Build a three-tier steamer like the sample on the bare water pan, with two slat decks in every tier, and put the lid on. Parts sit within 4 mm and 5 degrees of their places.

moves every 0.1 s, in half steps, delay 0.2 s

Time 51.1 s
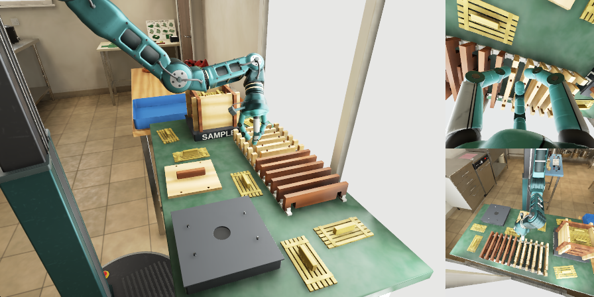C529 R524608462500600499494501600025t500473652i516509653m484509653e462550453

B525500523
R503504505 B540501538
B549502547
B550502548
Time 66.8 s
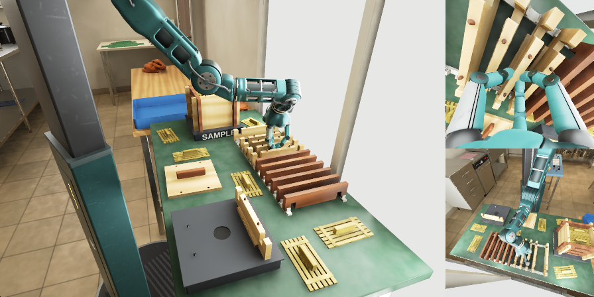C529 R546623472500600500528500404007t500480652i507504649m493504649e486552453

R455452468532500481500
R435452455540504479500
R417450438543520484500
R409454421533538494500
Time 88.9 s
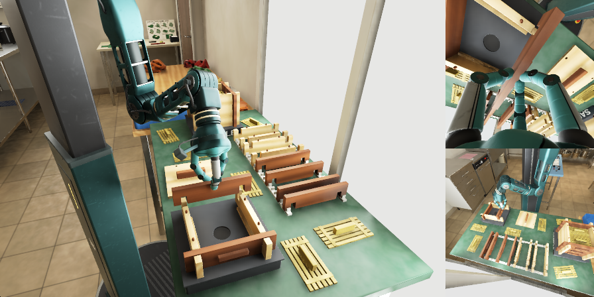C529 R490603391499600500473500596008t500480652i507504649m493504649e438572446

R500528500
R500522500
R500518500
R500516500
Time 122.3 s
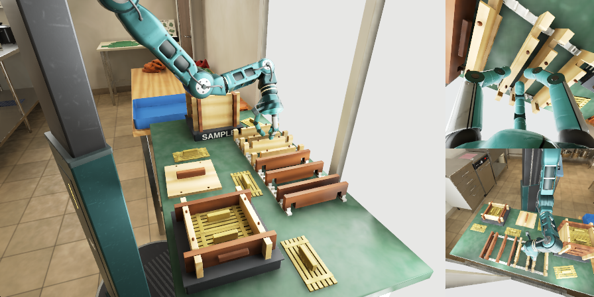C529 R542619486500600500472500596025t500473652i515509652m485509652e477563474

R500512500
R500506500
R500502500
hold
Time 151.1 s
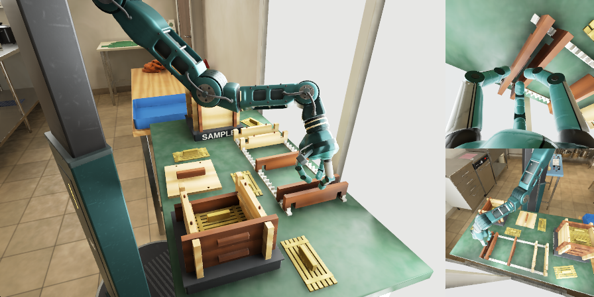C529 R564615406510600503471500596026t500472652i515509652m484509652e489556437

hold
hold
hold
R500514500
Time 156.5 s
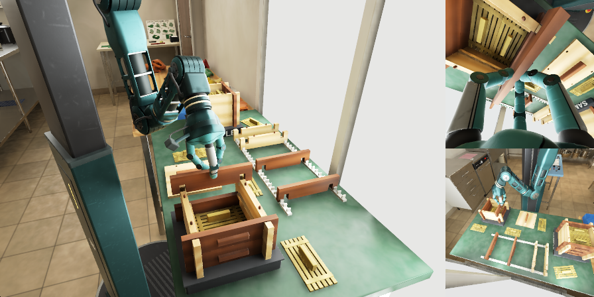C529 R490594390511599503473500596008t500480652i507504649m493504649e442579441

R500518500
R500520500
R500526500
R500526500
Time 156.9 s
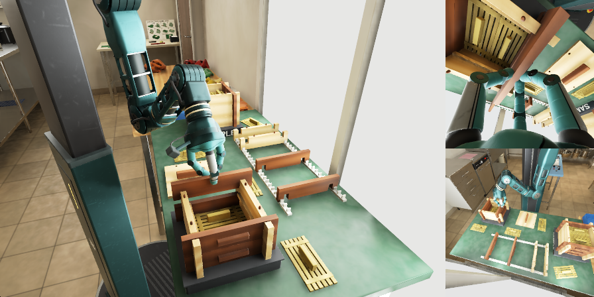C529 R490598391511599503473501596008t500480652i507504649m493504649e439579443

R500520500
hold
hold
R500502500
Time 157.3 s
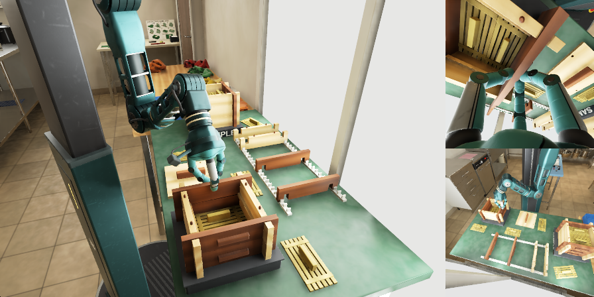C529 R490603391511599503473500596008t500480652i507504649m493504649e437580446

hold
Rt500508495i503502499m497501499
Rt500488499i507504499m493504499
Rt500487499i507504499m493504499
Rt500485500i507504499m493504499
Rt500496501i508505502m491505502
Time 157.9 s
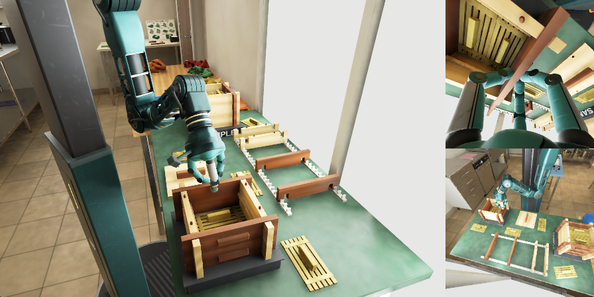C529 R490604391511599503473501596012t500478651i509505648m491505648e437580446

Rt500504502i504502504m496502504
Rt500507501i499499503m500500503
Rt500506501i497498503m503498503
Ri496498502m502499501
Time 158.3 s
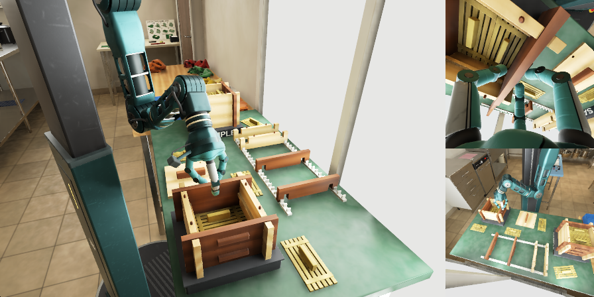C529 R490604391511599503473501596033t500467652i518510649m482510649e437580446

Ri495497501
Ri496498502
Ri499499502
R500502500i503502502
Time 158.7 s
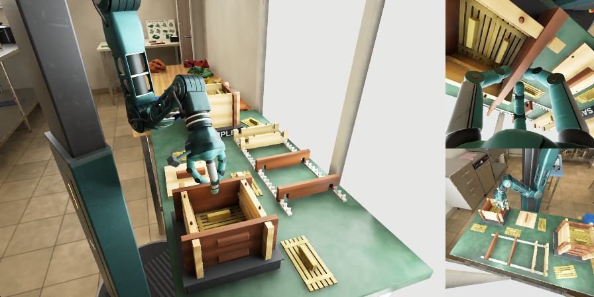C529 R489603391511599502473501596024t500473652i514508652m484509652e437580446

R500500500i508504502
R500484500i509505501
R503464505500498502500i508504499
R518446527497490505500i503502499m500500501
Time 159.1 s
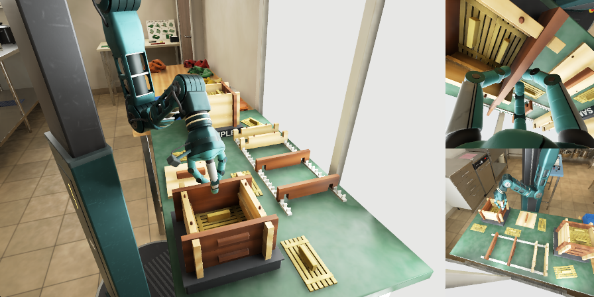C529 R489603391511599502473501596022t500473653i511507652m484509652e437580446

R535440556494482509500i499499500
R551456585496474509500i497498500
R560476604498468510500
R562494613498464508500
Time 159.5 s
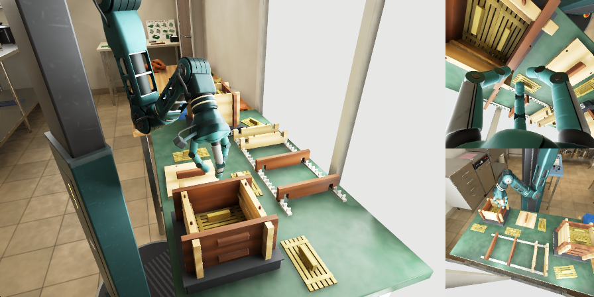C529 R493593397508600500466502594028t500473653i519511652m484509652e442579443

R560506614500460506500
R558514614501458504500
R556520613501456502500
R553526615501454502500
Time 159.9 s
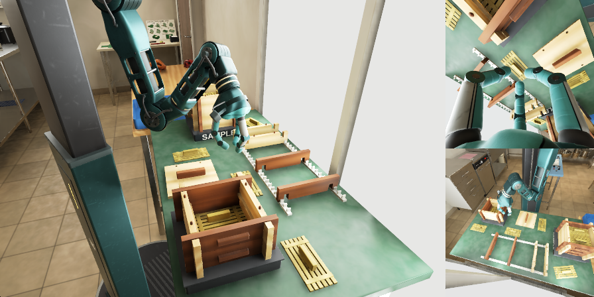C529 R506591420502600499442502582026t500473653i516509652m484509653e448578447

R551528616502452500500
R548530618502450499500
R546530619504450499500
R544530621504450501500
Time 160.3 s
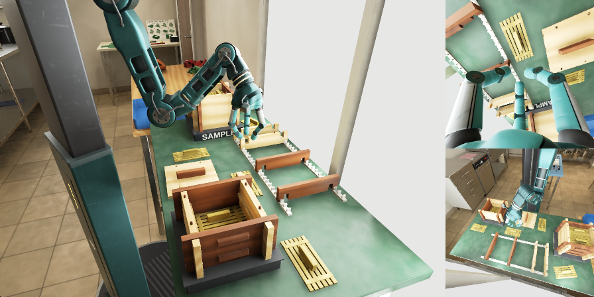C529 R517596445499600499418500557026t500473653i516509652m484509653e451578453

R540528620502448499500
R535530620502448499500
R533530622502450499500
R529532623502450499500
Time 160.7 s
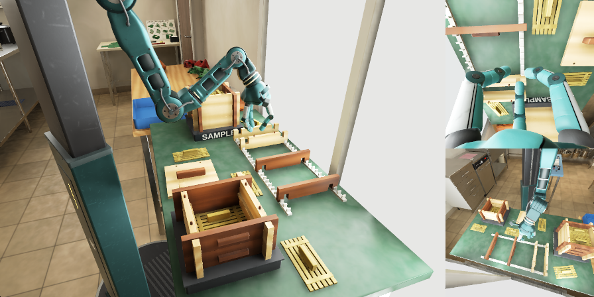C529 R527602471499600499403499523026t500473653i516509652m484509653e455576459

R524532624504452499500
R520534623504456501500
R516536624502458499500
R510538624502462499500
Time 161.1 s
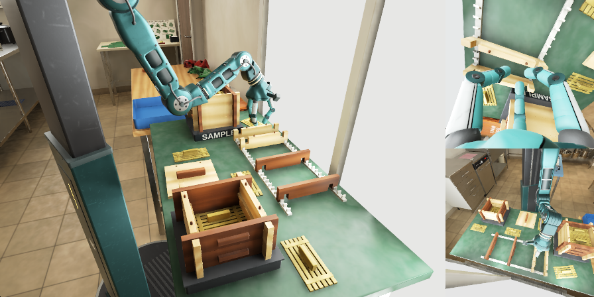C529 R533608497499600499401499486026t500473653i516509652m484509653e461573467

R505538625502468499500
R502538622502472499500
R498538619502474499500
R497532602502478499500
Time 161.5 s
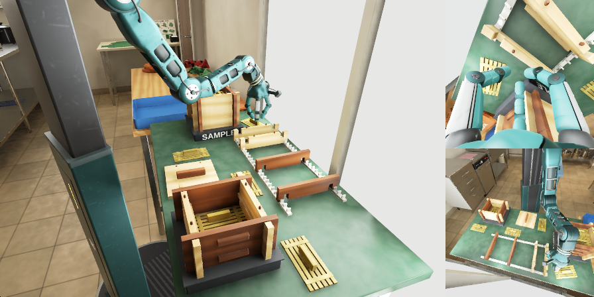C529 R535616524499600499409499459026t500473653i516509652m484509653e467567478

R497524578502484499500
R497514543502492499500
hold
hold
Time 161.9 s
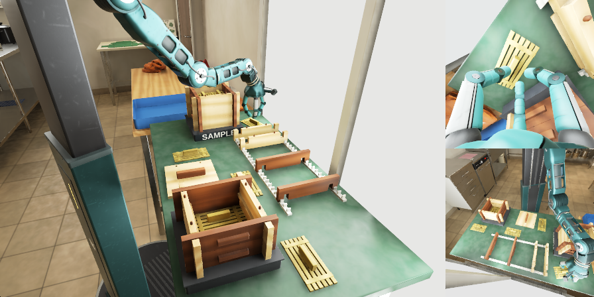C529 R534623546499600499417499444026t500473653i516509652m484509653e473558491

R502500499
hold
hold
hold
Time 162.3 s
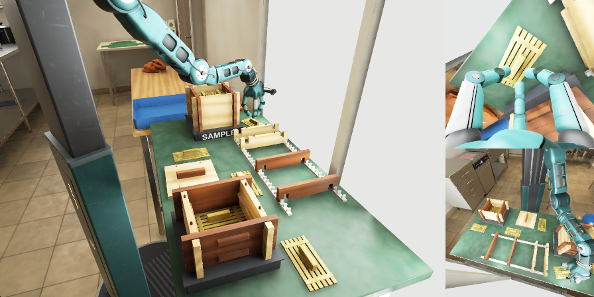C529 R534623548500600500417500444026t500473653i516509652m484509653e473557492

hold
R500514500
R500528500
R500532500
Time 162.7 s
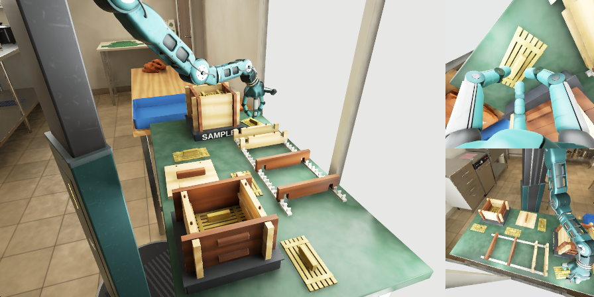C529 R534624548500600500417500444026t500473653i516509652m484509653e473557492

R500528500
R500520500
R500512500
R500506500
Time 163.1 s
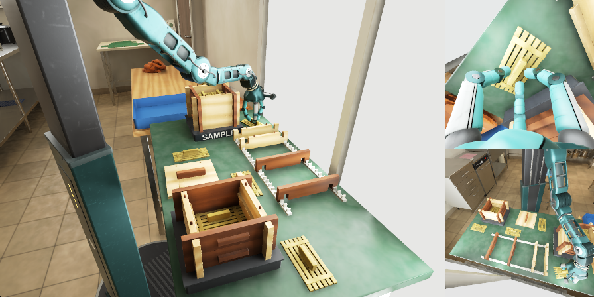C529 R534630548500600500417499444026t500473653i516509652m484509653e474555494

hold
hold
Rt500510500i492496500m508495500
Rt500518497i484491491m516491491
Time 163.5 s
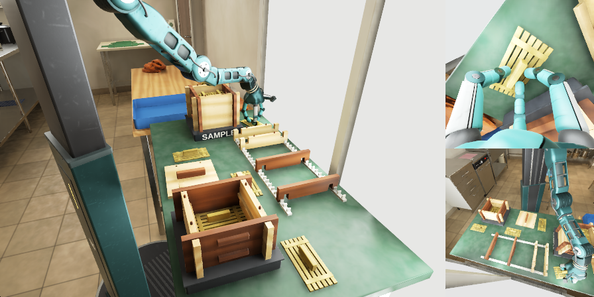C529 R534631548500600500417500444026t500473653i516509652m484509653e475555494

Rt500525488i484491491m516491491
Rt500528482i485491490m515491490
Rt500528482i485491489m515491489
hold
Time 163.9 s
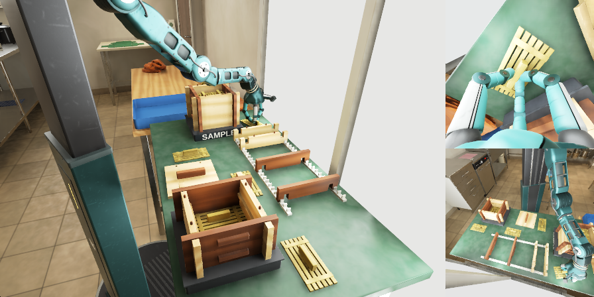C529 R534631548500600500417500444007t500481653i508504649m492504650e475555494

hold
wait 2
R500478500
R499454496500502500500
R496434474496516499500
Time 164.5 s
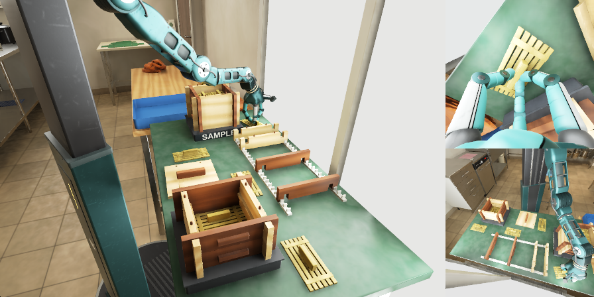C529 R534632548500600500417500444007t500482651i507504649m493504649e475555494

R495422447490534498500
R495422422488544497500
R496430404490546498500
R501446389496546499500
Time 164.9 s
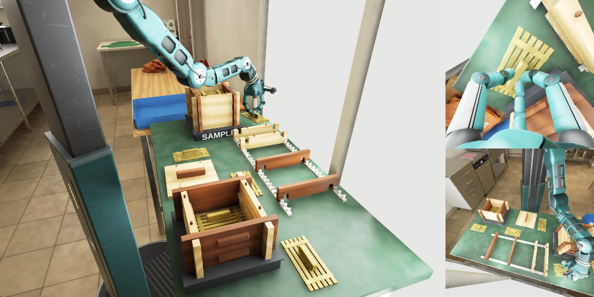C529 R534618542501600497411499454007t500482651i507504649m493504649e470560490

R504462377500544500500
R506474371502538500500
R504480369504534499500
R501484368504532499500
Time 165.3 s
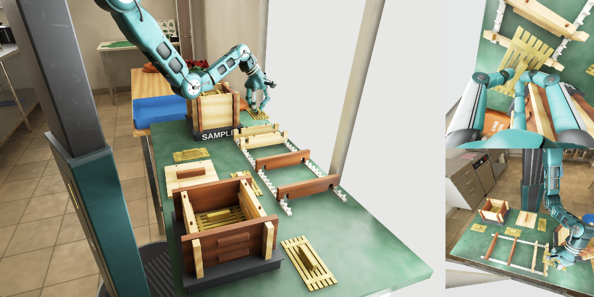C529 R534606519501600494401500486007t500482651i507504649m493504649e466567480

R498486370504532501500
R496488371504530501500
R491488372502528500500
R486488370500530502500
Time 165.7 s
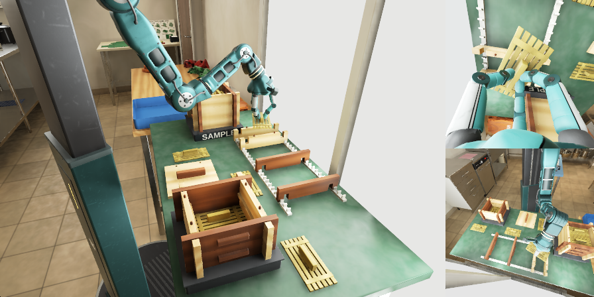C529 R534602491501600499401501511007t500482651i507504649m493504649e462573467

R481486371500530502500
R476484374498532500500
R474484376496534499500
R468484376498534501500
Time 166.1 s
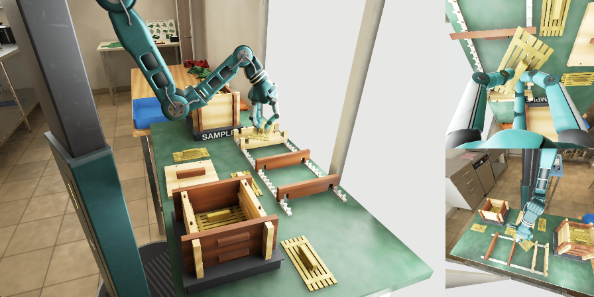C529 R532600467500600501405500530007t500482651i507504649m493504649e459575457

R463482379498534501500
R456480379498538500500
R452480380498540500500
R447482383498540500500
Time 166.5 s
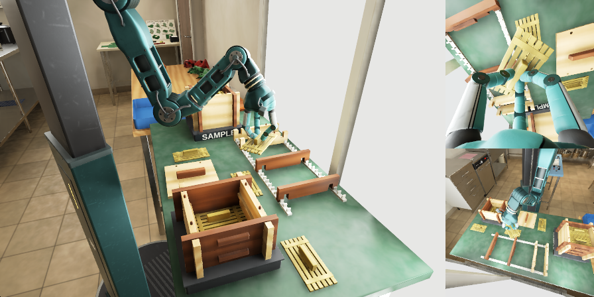C529 R524595437501600500417501555007t500482651i507504649m493504649e456577450

R442482386500540500500
R438484387500540500500
R436488389502540499500
R435494392505538497500
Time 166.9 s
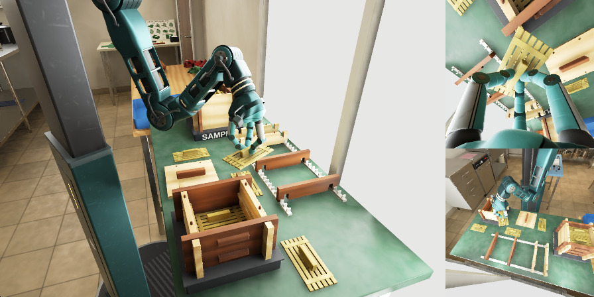C529 R514592415502600500434501575007t500482651i507504649m493504649e453577443

R435500397505536495500
R444510413503532495500
R457518435503526495500
R476514465501514496500
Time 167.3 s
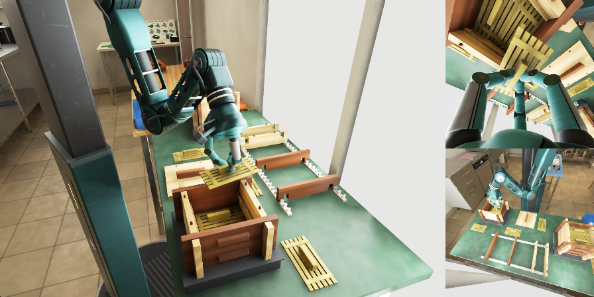C529 R498590388505600504461498592007t500482651i507504649m493504649e451576434

hold
R500500500
hold
hold
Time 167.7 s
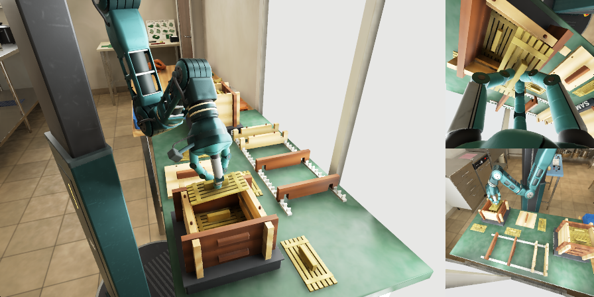C529 R492593380509599505473497596007t500482651i507504649m493504649e448576432

R502502500496500501500
R504506499494502500500
R504512501
R500520500
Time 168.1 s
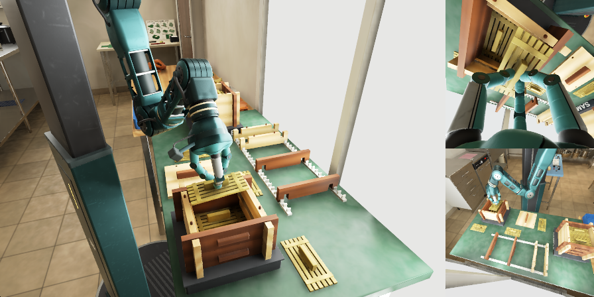C529 R493593379508600503473499596007t500482651i507504649m493504649e448576433

R498520500
R496514499
R496514499
R498518501
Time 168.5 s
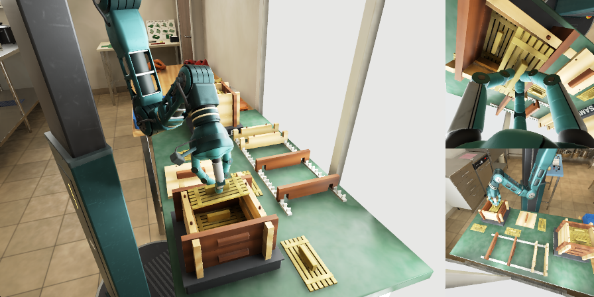C529 R493596379508600502473501596007t500482651i507504649m493504649e447577435

R501522504499500506500
R505524505498500510500
R505524503497500512500
R504524501496500509500
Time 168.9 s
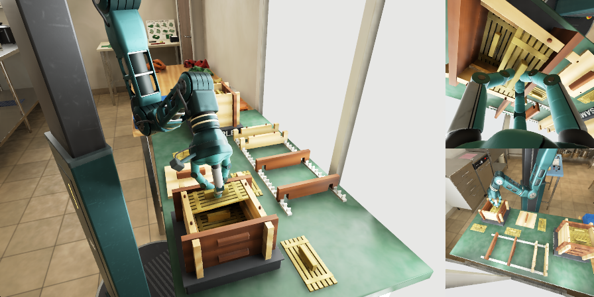C529 R492600380507600501473500596007t500482651i507504649m493504649e445578436

R502524500497500505500
R500522500
R500514500
hold
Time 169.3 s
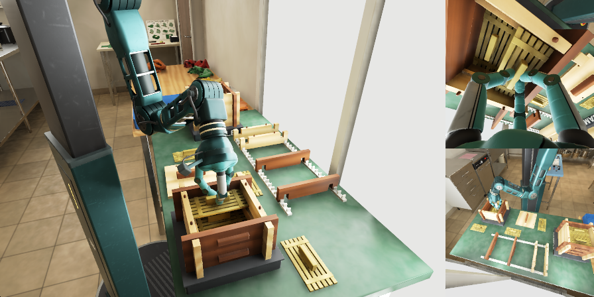C529 R493606380500600499473501596007t500482651i507504649m493504649e445578438

hold
Rt500491499i507504499m493504499
Rt500488498
Rt500489498i507504499m493504499
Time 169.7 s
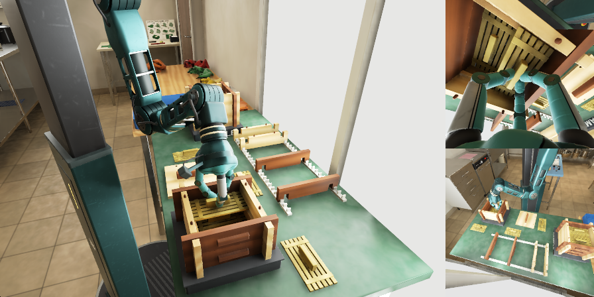C529 R493607380500600499473501596007t500482651i507504649m493504649e445578438

Rt500490500i510506501m491505500
Rt500499502i505503504m496503503
Rt500503503i501501504m498501504
Ri495497502m501499503
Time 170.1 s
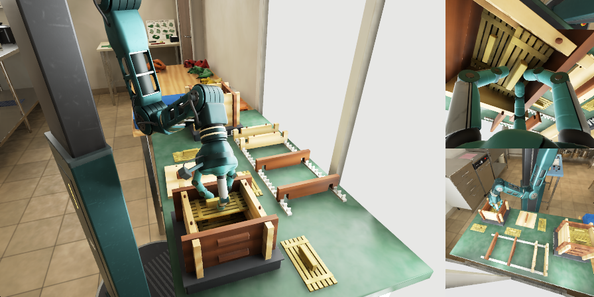C529 R493608380500600499473501596029t500469650i516509648m484509648e445578438

Ri494497502
Ri499499501
Rt500501500
Ri502501500
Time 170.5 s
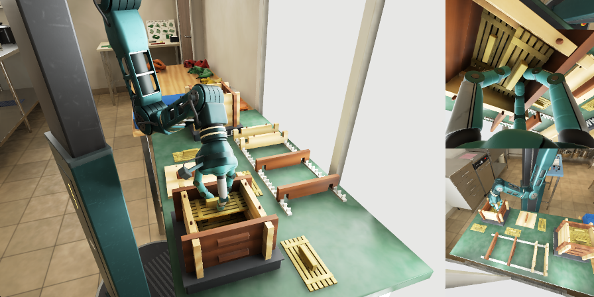C529 R493607380500600499473501596024t500473652i514508652m484509651e445578438

Rm500500501
R500494500
R500472500t500499500
R498452500500504500500
R497454497496530493500
R498466493490558483500
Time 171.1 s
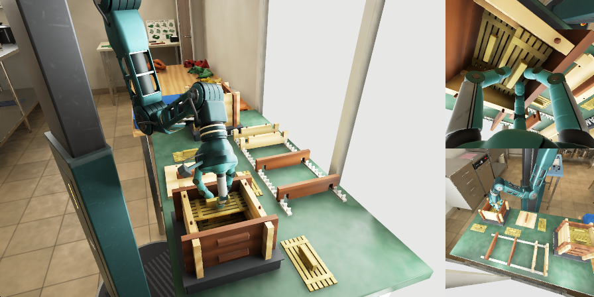C529 R493605380500600499473501596025t500473652i515509652m484509652e446578438

R496480493487576476500
R494490492487584470500
R495494488489586464500
R495496486491584461500
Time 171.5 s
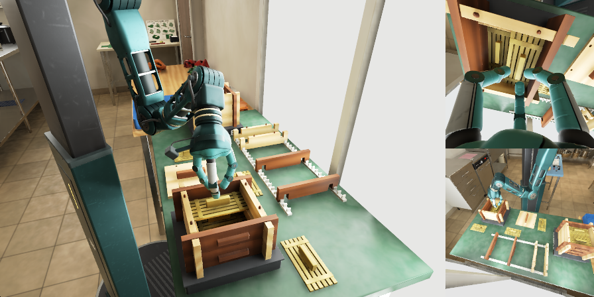C529 R493597379510599491511508599026t500472652i515509652m484509652e447577437

R497498487495582453500
R499500489499578448500
R502498492500574442500
R505494495501570438500
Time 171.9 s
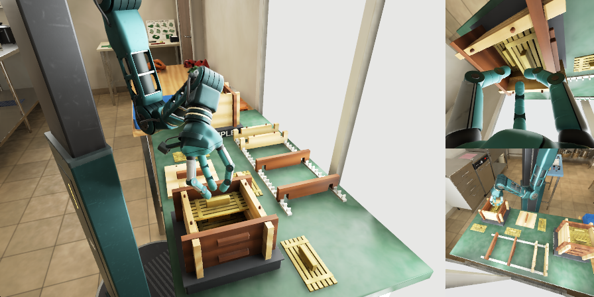C529 R492596376528592473569500572026t500472652i515509652m484509652e445578440

R508490500503566433500
R511486505506560427500
R514478512511554424500
R517472521520552422500
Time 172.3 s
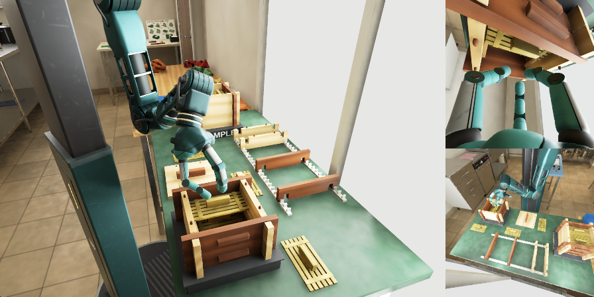C529 R494595374548574453588461528026t500472652i515509652m484509652e440579444

R525478533535552428500
R531488541547550436500
R541496543554548442500
R549502541559548445500
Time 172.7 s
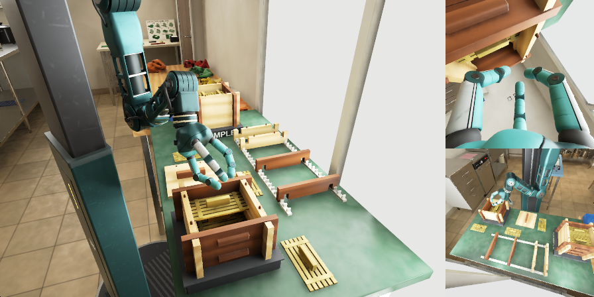C529 R498589378561552440557419487026t500472652i515509652m484509652e433580449

R558506531566548453500
R564510516570550462500
R572512494574552478500
R577516474577554491500
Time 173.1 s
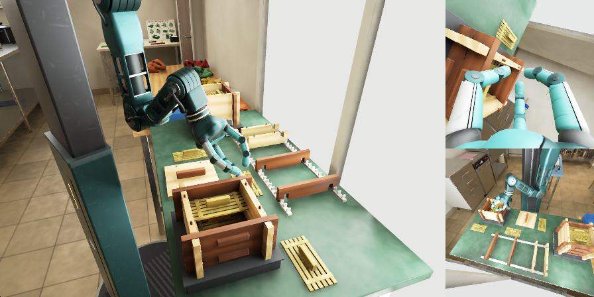C529 R508589387559554440508422438026t500472652i515509652m484509652e435580448

R576522451575558498500
R574526436569564503500
R570528427561570505500
R565528422554574506500
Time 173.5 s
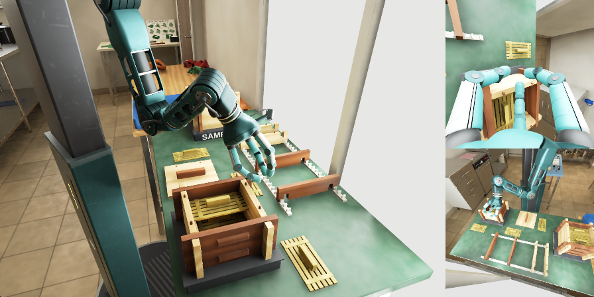C529 R523594383542579455468466411026t500472652i515509652m484509652e451575432

R558528420548578508500
R551526420541580510500
R544522426531572510500
R535518437518558509500
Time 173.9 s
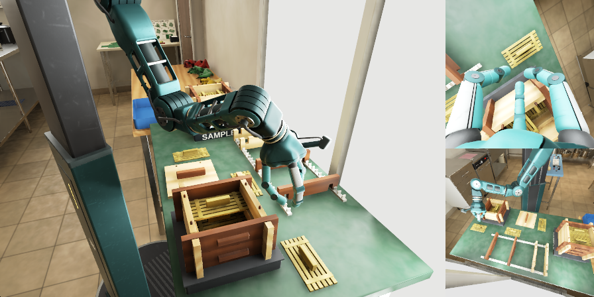C529 R536600369521594474429496429026t500472652i515509652m484509652e468562415

R519510459509534506500
R506502485
hold
hold
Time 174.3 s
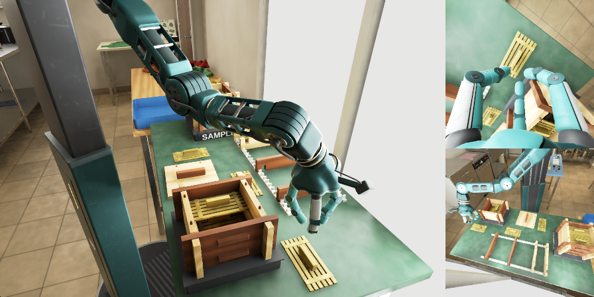C529 R544605355503599490404500471026t500472652i515509652m484509652e479547403

hold
R500508498e500508500
R500524498e500522500
R500540500e500536500
